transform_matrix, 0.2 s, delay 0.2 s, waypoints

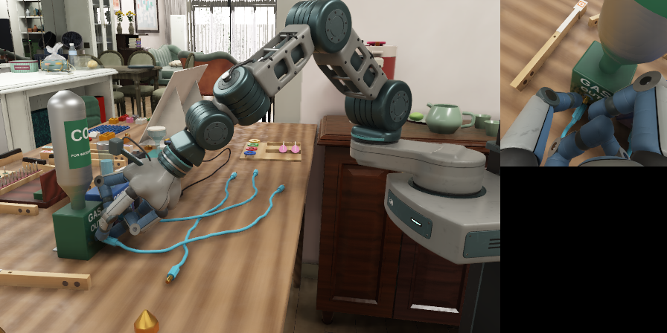R 758 85 42, 70 1 -72, -36 -86 -36, 20, tips 0 -16 157, 21 0 125, 0 23 157, 23 0 99. Base. Camera 616 820 380, -14 -95 -29, -99 15 0
matrix: 0.622 -0.359 0.696 0.758 -0.511 -0.859 0.014 0.085 0.593 -0.364 -0.718 0.042; gripper: 0.020; thumb: 0.000 -0.016 0.157; index: 0.021 0.000 0.125; middle: 0.000 0.023 0.157; ring: 0.023 0.000 0.099
base: 0.000 0.000 0.000

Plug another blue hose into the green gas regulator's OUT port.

matrix: 0.618 -0.339 0.709 0.742 -0.337 -0.929 -0.151 0.095 0.710 -0.146 -0.689 0.034; gripper: 0.021; middle: 0.000 0.024 0.157; ring: 0.024 0.000 0.098
base: 0.000 0.000 -0.001
